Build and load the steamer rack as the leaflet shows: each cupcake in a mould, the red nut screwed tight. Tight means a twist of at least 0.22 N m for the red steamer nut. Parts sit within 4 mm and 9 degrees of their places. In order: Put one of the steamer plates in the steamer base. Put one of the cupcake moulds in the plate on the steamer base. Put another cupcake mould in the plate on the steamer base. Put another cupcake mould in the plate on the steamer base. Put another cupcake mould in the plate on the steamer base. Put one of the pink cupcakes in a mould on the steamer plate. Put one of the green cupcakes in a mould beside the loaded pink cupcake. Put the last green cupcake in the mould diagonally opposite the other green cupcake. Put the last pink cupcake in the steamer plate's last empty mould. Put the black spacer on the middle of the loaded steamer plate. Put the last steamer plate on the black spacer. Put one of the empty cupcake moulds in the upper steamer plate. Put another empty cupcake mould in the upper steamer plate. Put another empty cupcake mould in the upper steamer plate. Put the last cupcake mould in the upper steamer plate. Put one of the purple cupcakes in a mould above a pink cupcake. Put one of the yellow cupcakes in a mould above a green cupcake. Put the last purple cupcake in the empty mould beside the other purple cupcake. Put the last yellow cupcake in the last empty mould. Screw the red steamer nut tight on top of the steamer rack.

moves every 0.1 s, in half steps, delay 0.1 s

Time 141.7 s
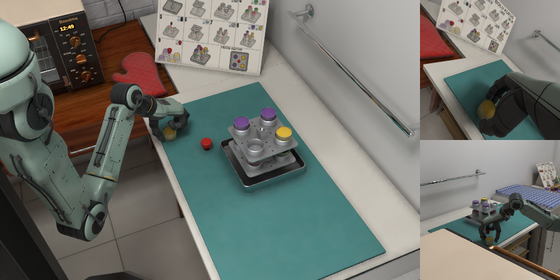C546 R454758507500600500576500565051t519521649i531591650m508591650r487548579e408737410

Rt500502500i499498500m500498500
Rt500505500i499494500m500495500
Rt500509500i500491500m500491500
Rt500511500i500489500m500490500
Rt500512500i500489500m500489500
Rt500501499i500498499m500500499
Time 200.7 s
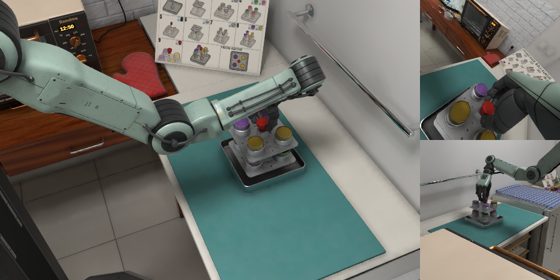C546 R526726480501600500440500580030t519531649i531580651m508579650r486549580e469676427

Rt501507498i499496498m500499499r500500498
Rt502514496i498493497m500496497r500500496
Rt502517495i499491497m500494497
Rt502518495i499489497m500492497r500500496
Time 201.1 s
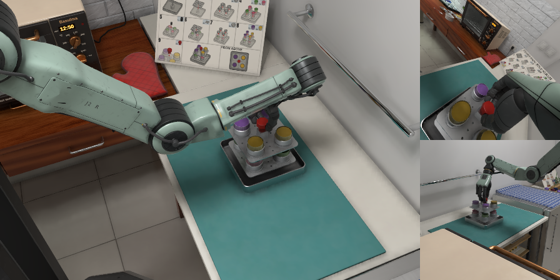C546 R526726480500600500440500580028t519533648i531580650m508579649r486549577e469676427

R498500501500510500500t503525493i498484496m499488496r500500497
R498500501500532500500t504534488i497480494m499484494r500500497
R499500498500548500500t505535487r500501497
R500500500500554500500t506536486i497480493m499484493r500501497
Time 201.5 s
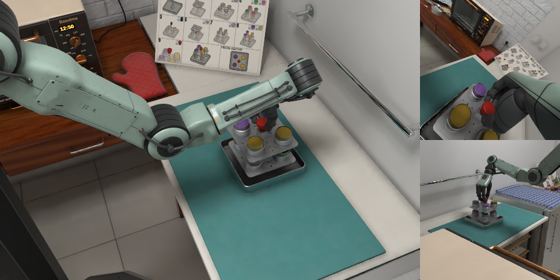C546 R526726480500600500454500589026t518533648i531578650m508577649r486549573e466678426

R500500500500552500500r500501497
R500500500500546500500r500501497
R500500500502536499500
R498500501502520499500r500501498
